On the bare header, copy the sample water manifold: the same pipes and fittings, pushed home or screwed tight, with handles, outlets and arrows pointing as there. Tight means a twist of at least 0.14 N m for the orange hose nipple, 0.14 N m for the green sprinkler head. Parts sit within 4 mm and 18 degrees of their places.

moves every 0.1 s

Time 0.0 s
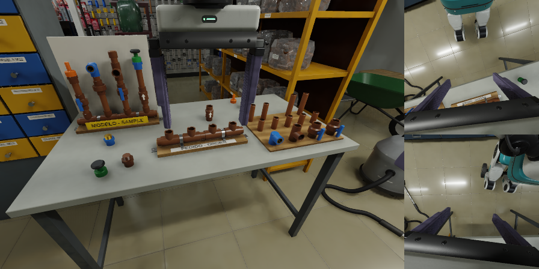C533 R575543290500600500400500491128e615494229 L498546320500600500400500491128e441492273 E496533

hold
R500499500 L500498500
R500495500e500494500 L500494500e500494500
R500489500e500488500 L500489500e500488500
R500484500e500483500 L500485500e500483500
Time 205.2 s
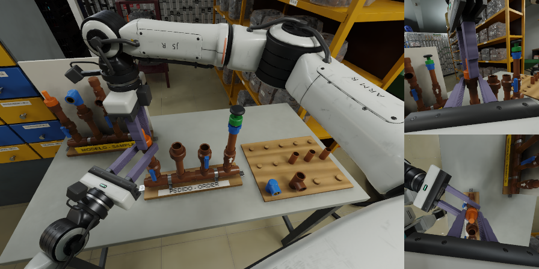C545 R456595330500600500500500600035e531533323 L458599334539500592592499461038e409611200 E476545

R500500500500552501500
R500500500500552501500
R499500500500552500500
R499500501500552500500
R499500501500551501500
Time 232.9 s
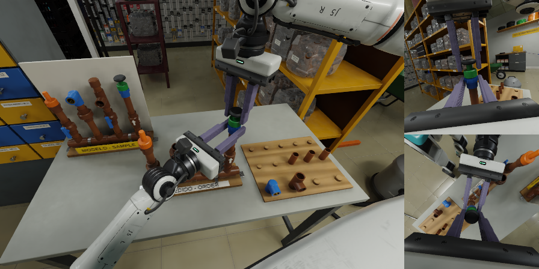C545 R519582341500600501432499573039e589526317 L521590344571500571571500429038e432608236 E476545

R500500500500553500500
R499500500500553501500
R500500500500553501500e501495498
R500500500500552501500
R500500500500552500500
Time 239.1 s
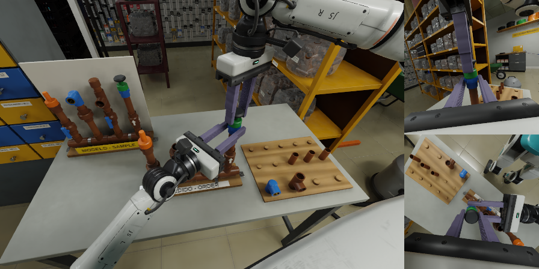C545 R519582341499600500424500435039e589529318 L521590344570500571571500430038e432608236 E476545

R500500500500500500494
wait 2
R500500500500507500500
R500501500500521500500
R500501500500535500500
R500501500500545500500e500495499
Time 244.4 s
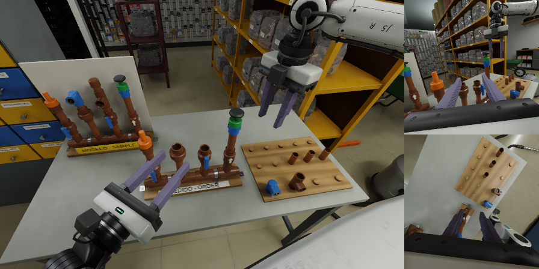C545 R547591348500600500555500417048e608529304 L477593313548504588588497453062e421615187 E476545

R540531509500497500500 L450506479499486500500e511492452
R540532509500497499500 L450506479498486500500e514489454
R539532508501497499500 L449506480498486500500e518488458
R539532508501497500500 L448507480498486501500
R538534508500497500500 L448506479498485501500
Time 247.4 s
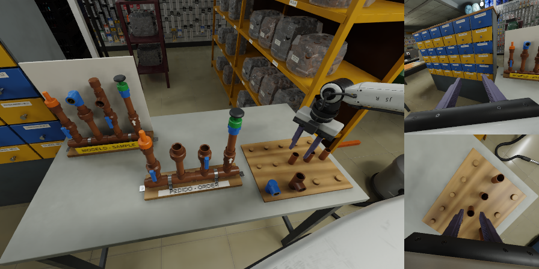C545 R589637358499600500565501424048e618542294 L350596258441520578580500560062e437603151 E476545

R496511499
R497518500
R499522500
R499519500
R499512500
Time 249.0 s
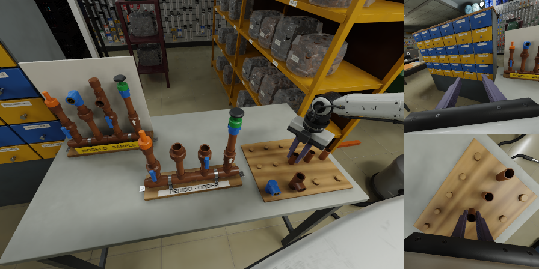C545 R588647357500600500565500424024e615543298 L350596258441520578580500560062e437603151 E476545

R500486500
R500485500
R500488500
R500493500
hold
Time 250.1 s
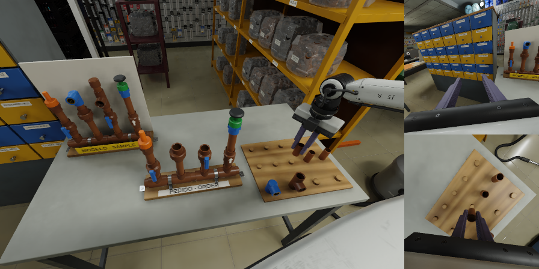C545 R587633357500600501565501424024e619542293 L350596258441520578580500560062e437603151 E476545

R490452498
R486451497
R482453496
R478454495
R474455494
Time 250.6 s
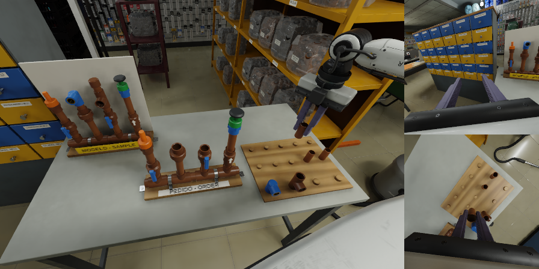C545 R578606355500600501565501424024e619540292 L350596258441520578580500560062e437603151 E476545

R471458494
R468460494
R466462493
R464465492e485482516
R462466492
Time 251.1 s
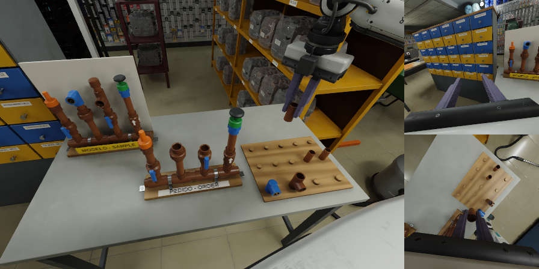C545 R558582351501600501565500424024e613532300 L350596258441520578580500560062e437603151 E476545

R460467492
R459470491499500501500
R457472491
R456474491
R455477491
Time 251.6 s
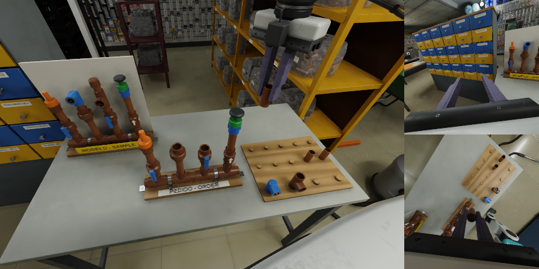C545 R537567346500600500565500424024e599521310 L350596258441520578580500560062e437603151 E476545

R453481491
R451488490e466481513
R451497490e466484512
R454511491e469494512
R459525492e474502511
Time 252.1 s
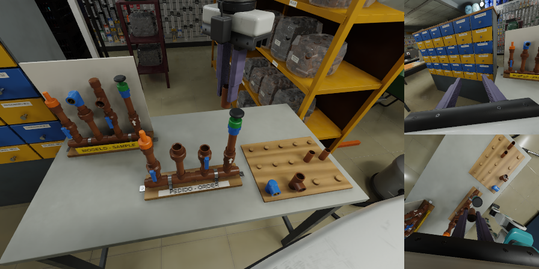C545 R511564340501600500565500424024e580513317 L350596258441520578580500560062e437603151 E476545

R469537494
R478545496
R486549497
R492548498
R496540500
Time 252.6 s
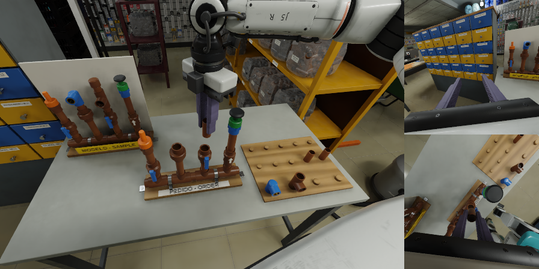C545 R499588337500600500565500424024e572521322 L350596258441520578580500560062e437603151 E476545

R499532500
R500521500
R500512500
R500505500
R500502500
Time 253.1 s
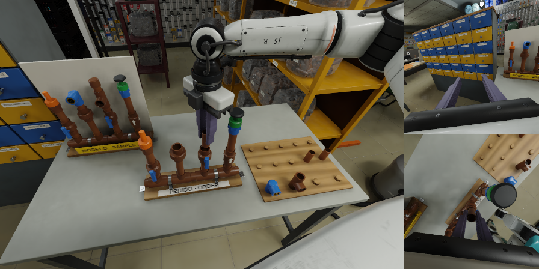C545 R499599337500600500565500424024e572526323 L350596258441520578580500560062e437603151 E476545

hold
hold
hold
R499504500
R498508499
R498509499
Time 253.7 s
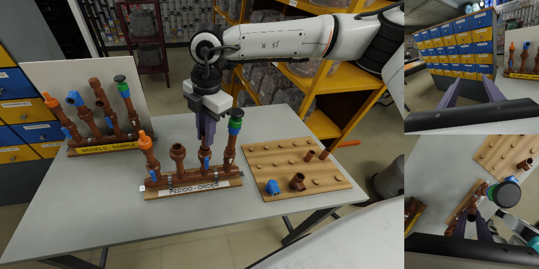C545 R498601337500600500565500424024e572527323 L350596258441520578580500560062e437603151 E476545

R499509500
R500511500
R500512500e498502501
R500511500
R500509500
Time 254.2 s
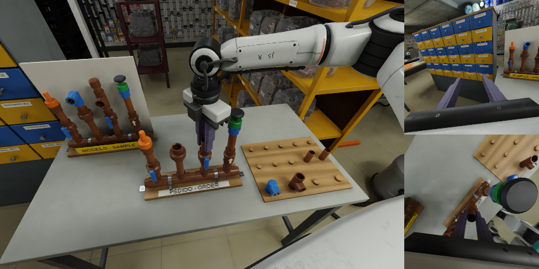C545 R498607337500600500565500424024e571529324 L350596258441520578580500560062e437603151 E476545

R500506500
hold
R501505500500500500500
hold
R501504500500500500510 L500500500
R500502500
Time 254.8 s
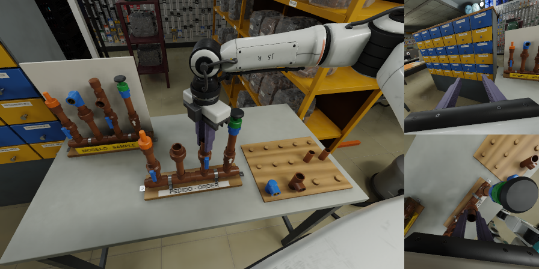C545 R498607337500600501565501424024e571529324 L350596258441520578580500560062e437602151 E476545

R500500500500500500522
hold
R501499501
hold
R500499500
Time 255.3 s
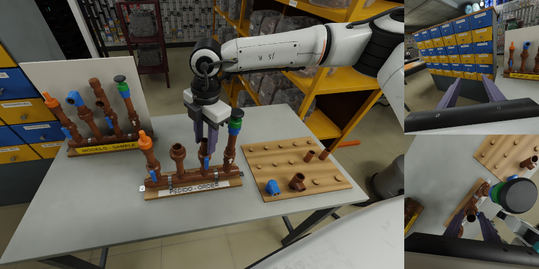C545 R498607337500600501565501424046e571529324 L350596258441520578580500560062e437602151 E476545

hold
hold
R500493500
R500483500
R500469500500498500500
R502458500499496500500
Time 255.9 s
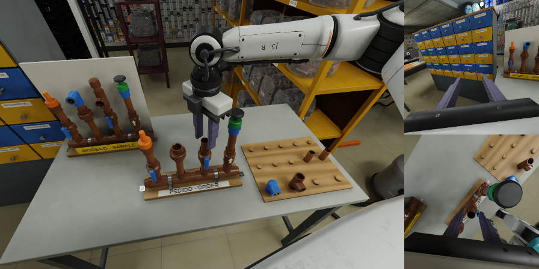C545 R498599337500600501566501425046e572526323 L350596258441520578580500560062e437602151 E476545

R505451501499495500500
R509450501500493500500
R517453503500492500500
R525458505500491499500e516484489
R535471507500491499500
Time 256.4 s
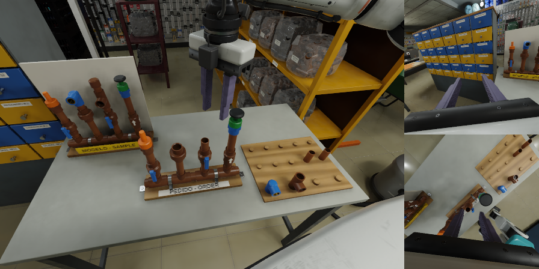C545 R506573339499600501576501434046e578516319 L350596258441520578580500560062e437602151 E476545

R544485508500490499500
R549500510499489500500
R549511510500489500500
R547519509500489499500
R545523509500489499500
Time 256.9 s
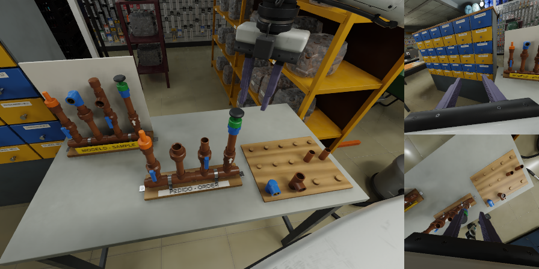C545 R531573344499600500587501451046e597523311 L350596258441520578580500560062e437602151 E476545

R544527509500489499500
R543528509500488499500
R541530509500488500500
R540531508500489500500
R541532508501489499500
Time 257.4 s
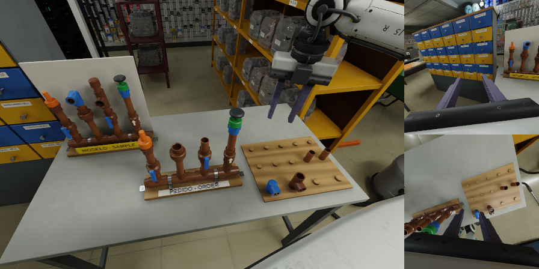C545 R555589349499600500596501472046e612534301 L350596258441520578580500560062e437602151 E476545

R541532508501488499500
R540531509500488500500
R540531509500489500500
R540532508500489499500
R540532508501489499500
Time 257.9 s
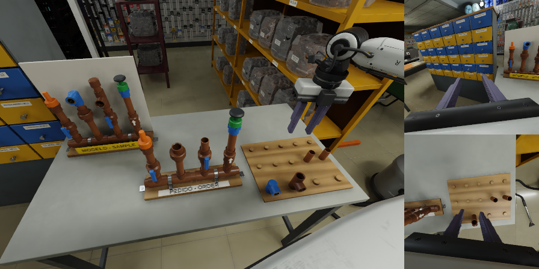C545 R578607354500600499600500494046e619540292 L350596258441520578580500560062e437602151 E476545

R540532508501490500500
R540532508501491500500
R538533508501491500500
R536534508501492500500
R529533506500493499500
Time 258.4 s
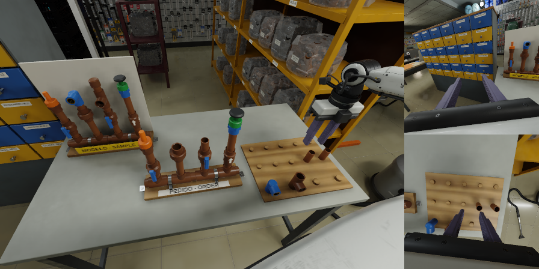C545 R600626359499600500599501512046e621543289 L350596258441520578580500560062e437602151 E476545

R520530505500495499500
R512522503501497500500
R505513501501498500500
R501506500
hold
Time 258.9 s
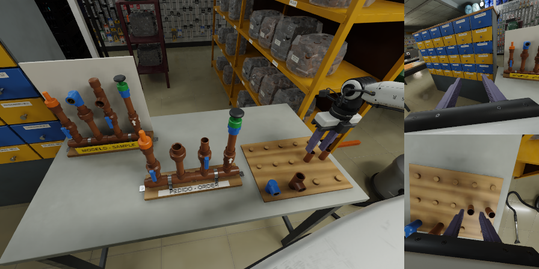C545 R606637361500600500598500518046e620544291 L350596258441520578580500560062e437602151 E476545

hold
R500500500
hold
hold
R500506500
R499512500
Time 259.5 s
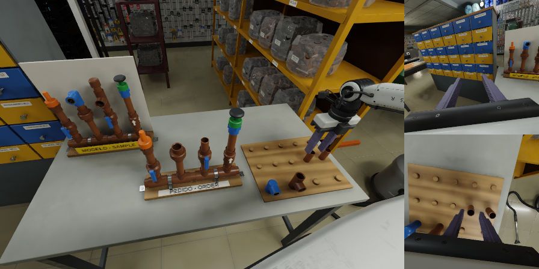C545 R606639361500600500598500518046e620544292 L350596258441520578580500560062e437602151 E476545

R499518500
R500522500
R500518500
R500511500
R499505500
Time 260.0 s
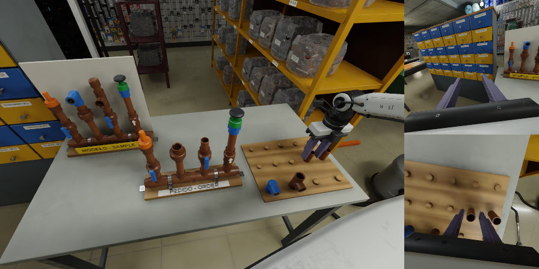C545 R605647361500600500598500518046e617545295 L350596258441520578580500560062e437602151 E476545

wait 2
R500500500500500500460
R500500500500500500460
R500500500500500500460
hold
R500500500500500500464
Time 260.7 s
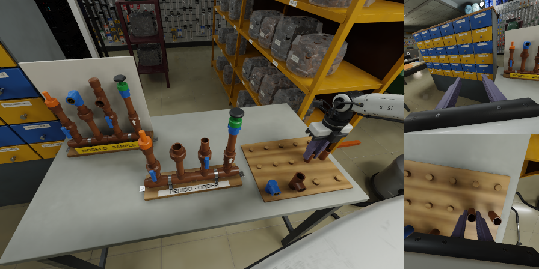C545 R605647361500600500598500518024e617546295 L350596258441520578580500560062e437602151 E476545

hold
R500499500
R500493500
R500486500
R500485500
R501488500
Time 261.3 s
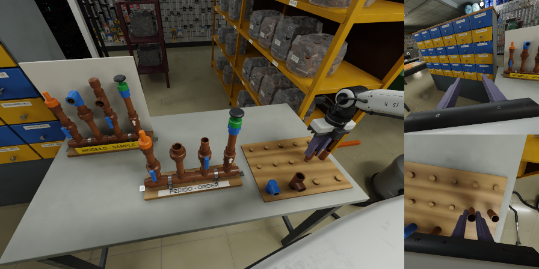C545 R605643361500600500598500518024e619545293 L350596258441520578580500560062e437602151 E476545

R500493500
hold
hold
hold
hold
R500492500
